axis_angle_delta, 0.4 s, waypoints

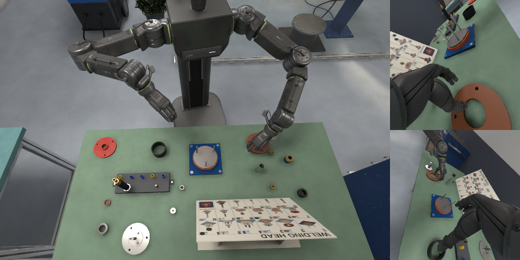R 425 -220 263, 0 0 -100, 71 71 0, 81, tips 13 -10 103, 18 89 104, 3 90 105, -11 90 102, -24 88 86. L 568 169 41, 0 0 -100, -42 91 0, 48, tips 13 -9 104, 20 -70 105, 5 -70 105, -8 -34 55, -18 -33 50. Base. Camera 885 -172 936, -46 7 -89, 20 98 -2

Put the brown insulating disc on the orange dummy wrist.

right position: 0.0 0.0 0.0; thumb: 0.0 0.0 0.0; index: 0.0 0.0 0.0; middle: 0.0 0.0 0.0; ring: 0.0 0.0 0.0; little: 0.0 0.0 0.0
left position: 0.0 -0.1 -3.0; gripper: 4.8; thumb: 0.0 0.0 0.0; index: 0.0 0.0 0.0; middle: 0.0 0.0 0.0; ring: 0.0 0.0 -0.1; little: 0.0 0.0 0.0
